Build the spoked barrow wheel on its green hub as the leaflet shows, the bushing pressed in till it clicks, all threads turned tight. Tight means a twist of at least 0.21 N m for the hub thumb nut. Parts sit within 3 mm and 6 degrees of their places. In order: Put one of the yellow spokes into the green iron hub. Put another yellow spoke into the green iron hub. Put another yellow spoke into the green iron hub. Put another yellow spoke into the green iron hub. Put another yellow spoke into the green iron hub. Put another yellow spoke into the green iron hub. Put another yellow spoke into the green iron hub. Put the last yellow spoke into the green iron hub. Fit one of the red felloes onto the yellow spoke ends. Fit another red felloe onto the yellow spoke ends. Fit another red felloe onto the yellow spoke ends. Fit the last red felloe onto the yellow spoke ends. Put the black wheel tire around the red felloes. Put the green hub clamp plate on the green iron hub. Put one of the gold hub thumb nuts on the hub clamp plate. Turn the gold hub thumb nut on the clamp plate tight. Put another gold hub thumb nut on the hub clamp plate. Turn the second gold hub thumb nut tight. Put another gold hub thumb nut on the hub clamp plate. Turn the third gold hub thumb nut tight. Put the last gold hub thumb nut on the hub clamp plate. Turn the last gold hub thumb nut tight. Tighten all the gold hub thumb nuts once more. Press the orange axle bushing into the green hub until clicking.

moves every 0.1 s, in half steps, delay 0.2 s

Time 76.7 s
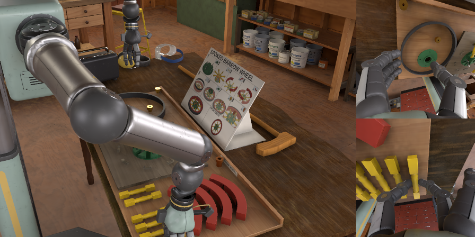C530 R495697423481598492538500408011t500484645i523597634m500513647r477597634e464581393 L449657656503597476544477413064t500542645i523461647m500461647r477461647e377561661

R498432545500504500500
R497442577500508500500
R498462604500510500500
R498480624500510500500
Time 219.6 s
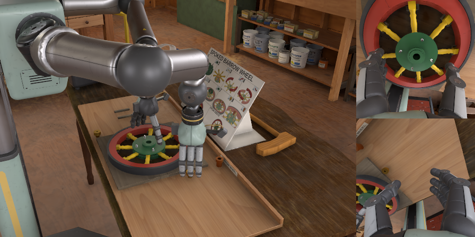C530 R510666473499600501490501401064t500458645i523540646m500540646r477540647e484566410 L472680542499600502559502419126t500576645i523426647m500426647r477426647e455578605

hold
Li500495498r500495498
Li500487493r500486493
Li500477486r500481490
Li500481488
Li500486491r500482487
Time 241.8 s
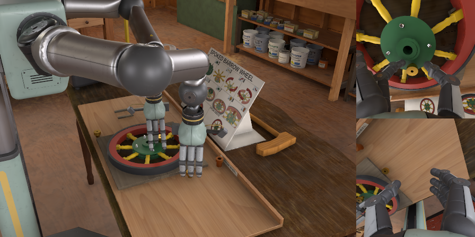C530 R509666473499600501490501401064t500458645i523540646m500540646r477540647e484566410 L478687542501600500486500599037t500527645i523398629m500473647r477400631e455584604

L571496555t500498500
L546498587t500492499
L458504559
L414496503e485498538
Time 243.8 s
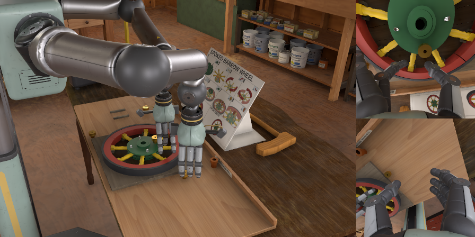C530 R510666473499600501490501401064t500458645i523540646m500540646r477540647e484565410 L485688544500600500486500599036t500528645i523398629m500475647r477400631e455583603

L493496500
hold
hold
hold
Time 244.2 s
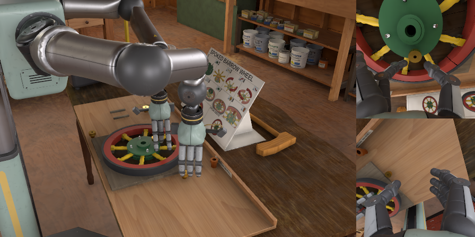C530 R509666473499600501490501401064t500458645i523540646m500540646r477540647e484566410 L483687545500600500486500599035t500527645i523398629m500475647r477400631e454583605

L498500503500464500500
L496498502498428499500e497518505
L497498500498414499500
L497498500500414500500e501506496
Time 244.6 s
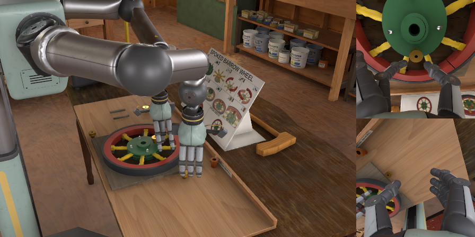C530 R510666473499600501490501401064t500458645i523540646m500540646r477540647e484565410 L483687546500600500461500592035t500527645i523398629m500475647r477400631e454585606

L498500499500416500500e503500492
L498498499501418498500e501494498
L497498500500434500500e502494497
L497496498498452499500
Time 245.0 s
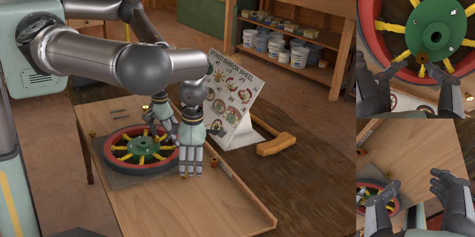C530 R509666473499600501490501401064t500458645i523540646m500540646r477540647e484566410 L483688546500600500413500550035t500528645i523398629m500475647r477400631e453586606

L496498495498474499500
Lt500499500
hold
hold
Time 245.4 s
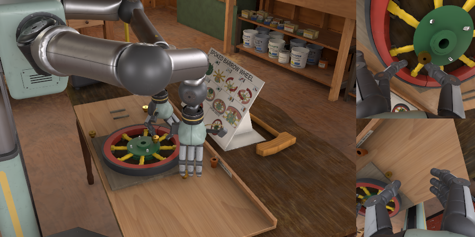C530 R510666473499600501490501401064t500458645i523540646m500540646r477540647e484566410 L483688547500600501404500529036t500528645i523398629m500475647r477400631e453586607

L476496485m500502500r500498498
L461496479497502500500t500495500m500505500
L468496480497506500500t500500501
L488498496500510500500t500501500m500505500
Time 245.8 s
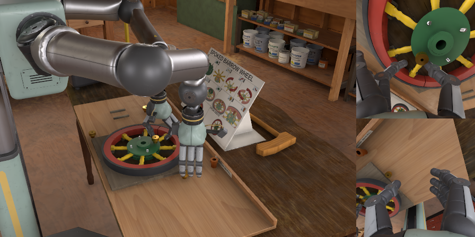C530 R509666473499600501489501401064t500458645i523540646m500540646r477540647e484566410 L479687544500600500405500531032t500527645i523398629m500477647r477400632e453587607

L496500502500518500500t500502500m500505500e503488495
L500500503500530500500m500505500
L499498502500548500500m500505500
L497498500500564500500t500499500m500501500
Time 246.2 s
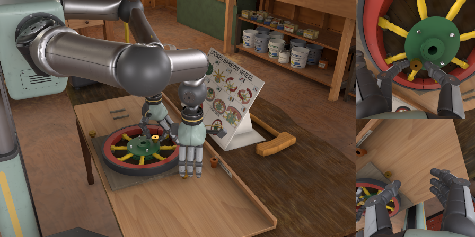C530 R510666473499600501490501401064t500458645i523540646m500540646r477540647e484565410 L478687544500600500410500544029t500528645i523398629m500482647r477400632e454585606

L497498500500584500500t500495499i500501501m500507498r500498498
L496498502500600500500t500489497i500505505m500515494r500501500e506468487
L496498502500606500500t500483495i500506505m500523489r500504503
L494498501500606500500t500485495i500506505m500525488r500505504
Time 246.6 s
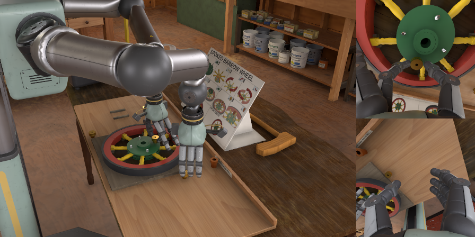C530 R510666473499600501490501401064t500458645i523540646m500540646r477540647e484565410 L479687544500600500452500588024t500525644i523399630m500483647r477402633e455580604

L492498501499610502500t500486495i500506505m500526487r500504503e506466485
L496496502500610500500t500488497i500506505m500522491r500503502
L497498500500496500500t500487496i500507505m500524490
Lt500486495r500501501
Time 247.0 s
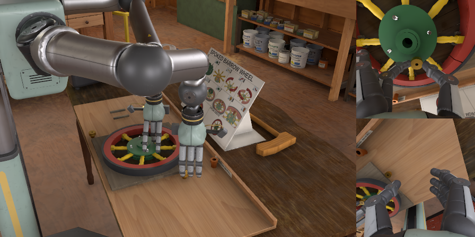C530 R509666473499600501490501401064t500458645i523540646m500540646r477540647e484565410 L478687544500600500530500595021t500523644i523405636m500484646r477410639e456572601

Lm500523489
Li500504502
Li500504502
Lt500487496i500504502m500521491
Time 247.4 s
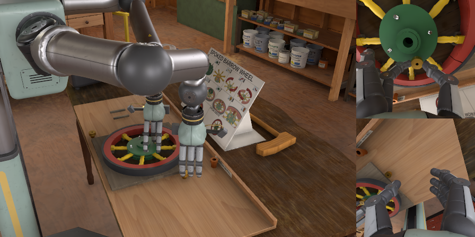C530 R510666473499600501490501401064t500458645i523540646m500540646r477540647e485565410 L478687544500600499509501600020t500523644i523412640m500485646r477411640e455575602

Lt500494498i500499500m500510496
L496498502t500501500i500497498m500500501
L496494502m500499500
L496492502t500501500i500499499
L499488502t500501500m500500499
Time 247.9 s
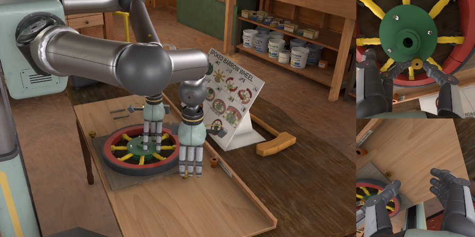C530 R509666473499600501490501401064t500458645i523540646m500540646r477540647e484565410 L478687544500600499509501600024t500524644i523413641m500483647r477411640e455575603

L499484502t500502500m500499499
L497476500t500506500i500497498m500494499r500498499
L497470500i500492494m500491500r500493495
L499458502t500504500i500489492r500490493e498468503
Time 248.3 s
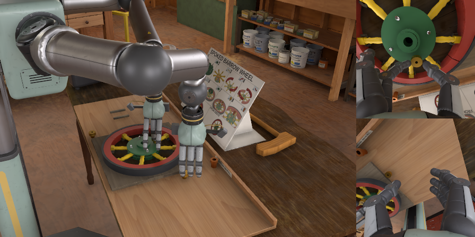C530 R510666473499600501490501401064t500458645i523540646m500540646r477540647e484565410 L478684544500600499509501600027t500526644i523411640m500482646r477411640e455573603

L498446499t500501500i500490492e497460500
L498458499t500499500i500493494r500496496
L497482500i500496496r500496497
Li500497498r500496497
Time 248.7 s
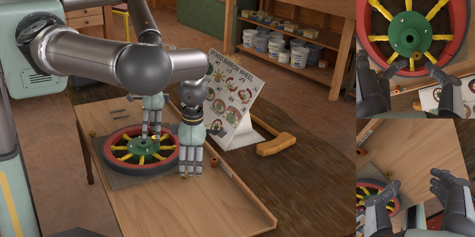C530 R509666473499600501490501401064t500458645i523540646m500540646r477540647e485565410 L478674544500600500509500600038t500530644i523400631m500474646r477404635e454566604

hold
Lr500496497
Lr500496496
hold
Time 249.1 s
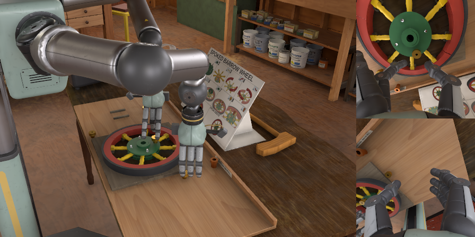C530 R510666473499600501490501401064t500458645i523540646m500540646r477540647e485565410 L478674544500600500509500600037t500529644i523397629m500474646r477400631e454566604

L496498499
Lr500496496
Lr500496496
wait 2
B498500500
B488500500
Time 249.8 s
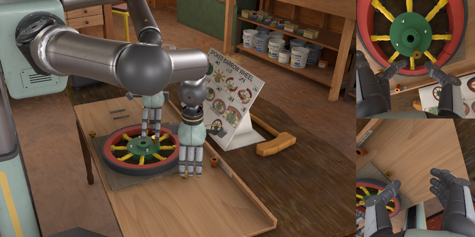C530 R510666473499600501490501401064t500458645i523540646m500540646r477540647e485565410 L478674544500600500509500600037t500529644i523397629m500474646r477401632e454566604

B473500500
B462500500
B463500500
B475500500
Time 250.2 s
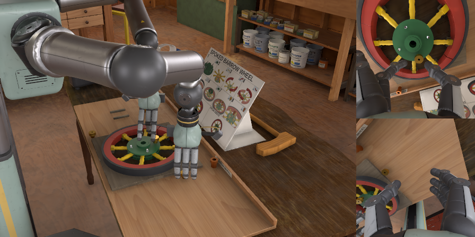C530 R501667469498600501490501401064t500458645i523540646m500540646r477540647e475565406 L470674540499600499508501600037t500529644i523397629m500474646r477401632e445566600

hold
hold
hold
hold
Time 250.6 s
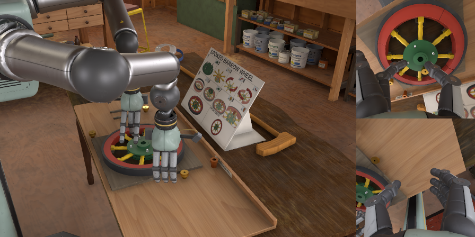C530 R494666466499600501490501401064t500458645i523540646m500540646r477540647e470565404 L462674537500600500509500600037t500529644i523397629m500474646r477401632e439566597

hold
hold
hold
hold
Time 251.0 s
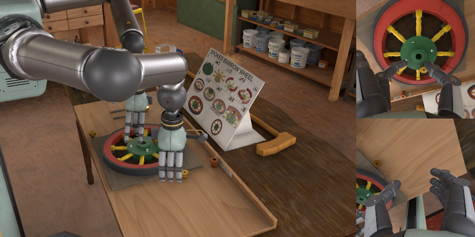C530 R495666466499600501490501401064t500458645i523540646m500540646r477540647e470565403 L463674537500600500509500600037t500529644i523397629m500474646r477401632e440566598

hold
hold
L497498515
L494498533500498500500
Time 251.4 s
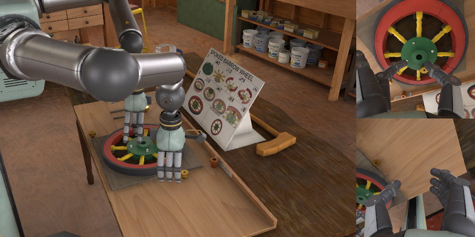C530 R495666466499600501490501401064t500458645i523540646m500540646r477540647e470565404 L464674537500600500508501600037t500529644i523397629m500474646r477401632e440566598

L494500560500496500500
L497502586500494500500
L498502606500492500500
L498502616500490500500e454488578
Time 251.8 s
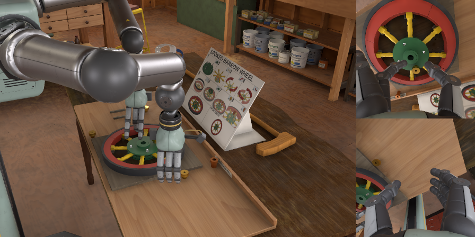C530 R495666466499600501490501401064t500458645i523540646m500540646r477540647e470565404 L463674549500600500506500600037t500529644i523397629m500474646r477401632e435565608

L498502621500490500500
L498502621501492498500
L496502620501492498500
L498502621500492500500e445492557
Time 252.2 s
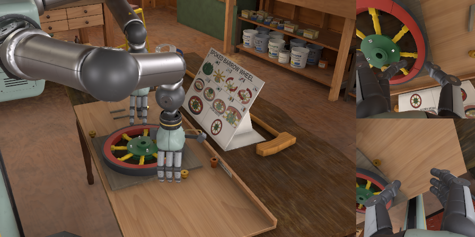C530 R495666466499600501490501401064t500458645i523540646m500540646r477540647e470565403 L463675575500600500499500600037t500529644i523397629m500474646r477401632e424564625

L498502621500490500500
L497504618500490500500
L497512615500492500500
L496524605502492501500e461530534
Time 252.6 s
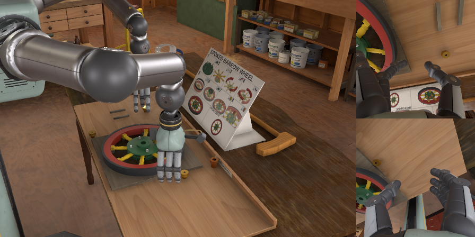C530 R495666466499600501490501401064t500458645i523540646m500540646r477540647e470566403 L463676605500600499491501600037t500529644i523397629m500474646r477401632e411563637

L496542585503494500500
L498554558501496498500
L498550530
L499538509
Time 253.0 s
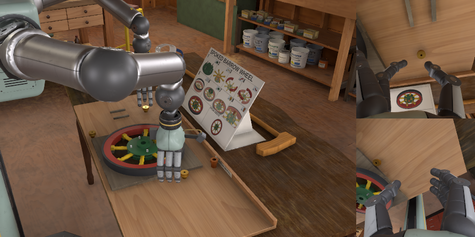C530 R495666467499600501490501401064t500458645i523540646m500540646r477540647e470565403 L463685620500600500487501599037t500529644i523397629m500474646r477401632e405570642

L498522499
L497508498
hold
hold
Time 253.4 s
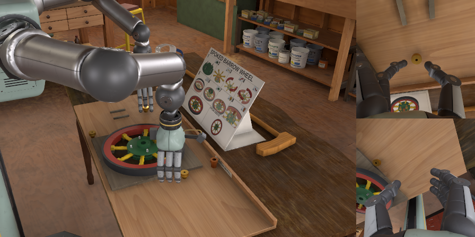C530 R495666466499600501490501401064t500458645i523540646m500540646r477540647e470565403 L462691622500600500487500599037t500529644i523397629m500474646r477401632e406573642

L499512502
L499526504
L498530503502500501500e505538496
L497526500e502536497
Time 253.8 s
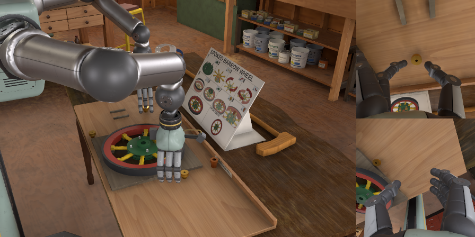C530 R495666466499600501490501401064t500458645i523540646m500540646r477540647e470565403 L463693622500600500487500599037t500529644i523397629m500474646r477401632e406575642

L496516499e502518497
Le505502496
hold
hold
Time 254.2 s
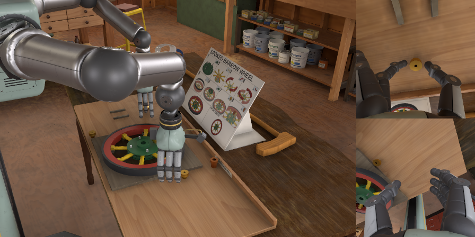C530 R495666466499600501490501401064t500458645i523540646m500540646r477540647e470565403 L462697622500600500487500599037t500529644i523397629m500474646r477401632e406580641

Lt500499500m500501500r500497497
Lt500496500m500504500
hold
Lt500496500m500504500
Lt500496500m500504500
Lt500496500m500504500
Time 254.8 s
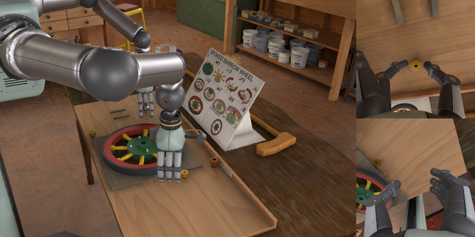C530 R495666466499600501490501401064t500458645i523540646m500540646r477540647e470565403 L462697622500600500487500599030t500525644i523397629m500478646r477402633e406579641

Lt500496500m500504500r500496496
Lt500496500m500504500
Lt500501500m500501500
Lt500497499i500501501m500507498r500497497
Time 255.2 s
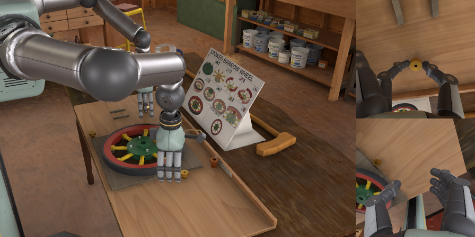C530 R495666466499600501490501401064t500458645i523540646m500540646r477540647e470565403 L462697622500600500487500599024t500522645i523397629m500481647r477402633e406579641

Lt500493497i500504503m500513495r500499500
Lt500490497i500508506m500516494r500503502
Lt500490497m500514495r500505504
L497484500t500489497i500506505m500514495r500506505
L498466499i500507504r500507505
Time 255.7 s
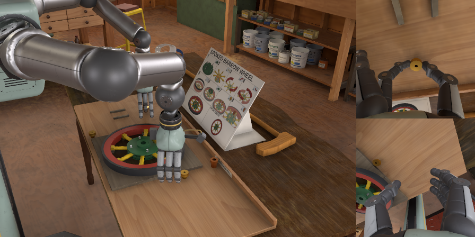C530 R495666466499600501490501401064t500458645i523540646m500540646r477540647e470565403 L462697622500600500487500599021t500522644i523404634m500483646r477404635e406579641

L498438496t500490497i500507504
L498418489i500507504m500515494
L497414466i500507504r500504502
L494428439e506462495
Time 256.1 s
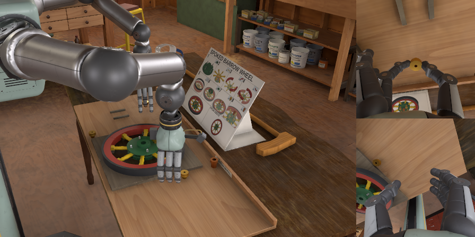C530 R495666466499600501490501401064t500458645i523540646m500540646r477540647e470565403 L463685621500600500487500599021t500521644i523412639m500482646r477411640e404573643

L490454410i500507503r500504502e526476481
L490480390i500506503r500505503e544492470
L491492378e555506461
L490498375e560508454
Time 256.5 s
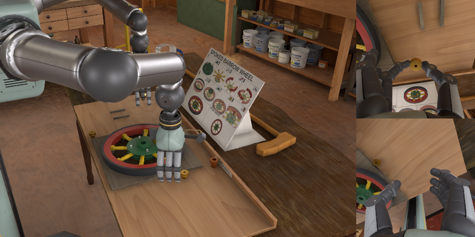C530 R495666466499600501490501401064t500458645i523540646m500540646r477540647e470565403 L461675603500600501487499599021t500521644i523419643m500483646r477416642e408568640

L488500376497498500500e562510444
L488498379
L488498379
L488500379
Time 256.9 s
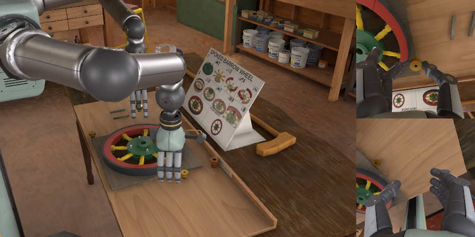C530 R495666466499600501490501401064t500458645i523540646m500540646r477540647e470565403 L459674575500600500486500599021t500521644i523421644m500483646r477419644e421569629

L489500377
L488502381e555510409
L489512394
L493522414
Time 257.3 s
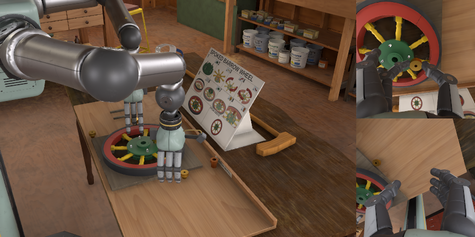C530 R495666466499600501490501401064t500458645i523540646m500540646r477540647e470565403 L457675549499600500486500599021t500521644i523421644m500483646r477419644e434573611

L493530444
L495532469
L495522489
L497512498
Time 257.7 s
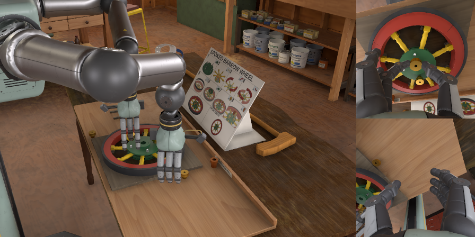C530 R495666466499600501490501401064t500458645i523540646m500540646r477540647e470565404 L457681535499600500486500599021t500521644i523421644m500483646r477419644e440578599

L499506502
L497504500501500498500
hold
hold
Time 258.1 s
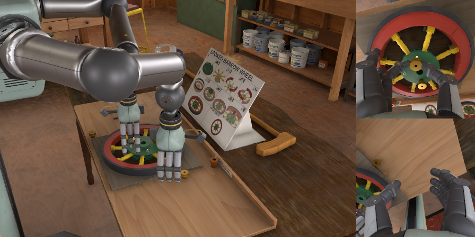C530 R495666466499600501490501401064t500458645i523540646m500540646r477540647e470565404 L457684534500600500486500599021t500521644i523421644m500483646r477419644e440580598

L498498503
hold
hold
hold
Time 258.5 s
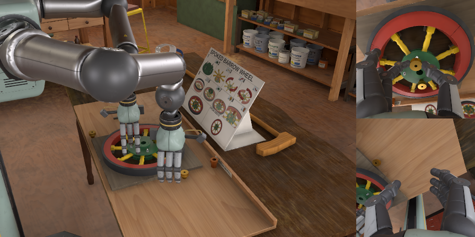C530 R495666466499600501490501401064t500458645i523540646m500540646r477540647e470565404 L457684535500600500486500599021t500521644i523421644m500483646r477419644e440580598

L496500502
L495500504
L494502505
hold
L498502503
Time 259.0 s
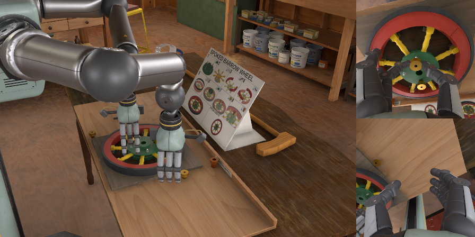C530 R495666466499600501490501401064t500458645i523540646m500540646r477540647e470565404 L456684535500600500486500599021t500521644i523421644m500483646r477419644e440580599

hold
L499500502
L496500502
L494500501
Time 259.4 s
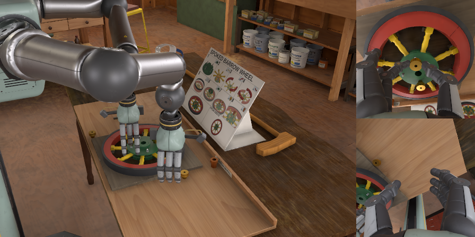C530 R495666466499600501490501401064t500458645i523540646m500540646r477540647e470565404 L456685535500600500486500599021t500521644i523421644m500483646r477419644e439580599

L496500499
L497500498
L501500498
L502500501
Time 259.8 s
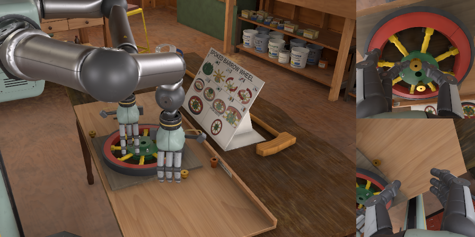C530 R495666466499600501490501401064t500458645i523540646m500540646r477540647e470565404 L456685535500600500486500599021t500521644i523421644m500483646r477419644e439581599

L499500504
L497500505
L496502502
L496506499
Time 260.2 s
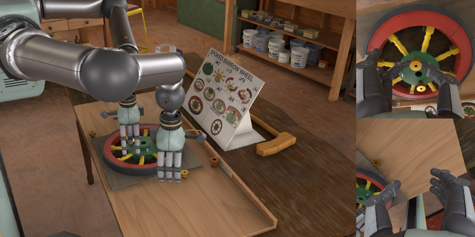C530 R495666466499600501490501401064t500458645i523540646m500540646r477540647e470565404 L456685535500600500486500599021t500521644i523421644m500482646r477419644e439581599

L497506500
L497504500
hold
hold
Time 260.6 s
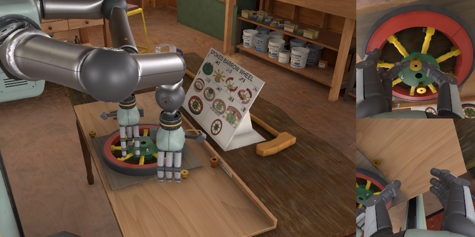C530 R495666466499600501490501401064t500458645i523540646m500540646r477540647e470565404 L456687535500600500486500599021t500521644i523421644m500482646r477419644e439582599

Lt500495499m500508498
Lt500501500m500501500
Lm500499500
Lt500501500
Lt500501500m500499500
Lt500501500
Lt500505500i500498499m500495500r500499499
Lt500505500i500488494m500493500r500489493
Li500483490r500487492
Li500484490m500497500r500487491
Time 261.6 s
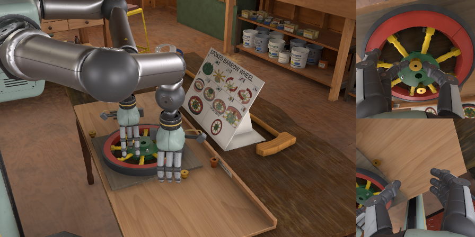C530 R495666466499600501490501401064t500458645i523540646m500540646r477540647e470565404 L456687535500600500486500599031t500525645i523419643m500477647r477417643e439582599

L490498500i500487491r500488491
L474496499i500491493r500491493
L469496485r500493495
L479498463i500498498
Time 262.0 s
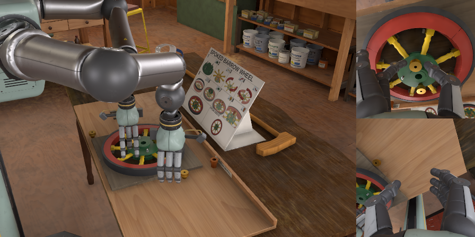C530 R495666466499600501490501401064t500458645i523540646m500540646r477540647e470565404 L454687535500600500486500599036t500528645i523400631m500474647r477401632e439582599

L515498464i500497497r500499499
L567498489e509488474
L574498530t500499500r500498498
L546498567t500490499
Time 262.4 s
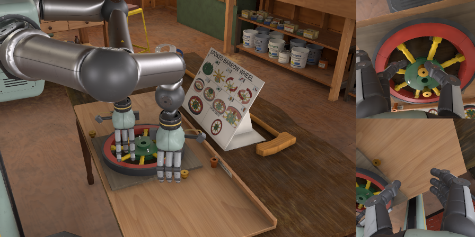C530 R494666466499600501490501401064t500458645i523540646m500540646r477540647e470565404 L459686531500600501485499599045t500537646i523400632m500474647r477399631e441582593

L480500574
L423498536t500497500
L420498478t500499500r500497497
L447502430m500512498
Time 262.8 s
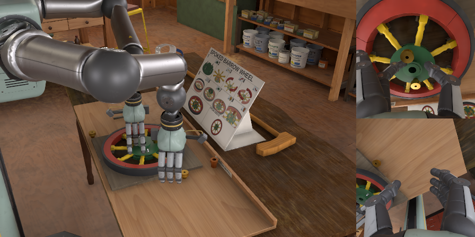C530 R495666466498600501490501401064t500458645i523540646m500540646r477540647e470565403 L457686541501600499485501599047t500528645i523400632m500463648r477399631e438581604

L519496425m500509498e525504427
L573500466m500503500e516492450
L576500527
L551498570t500491499
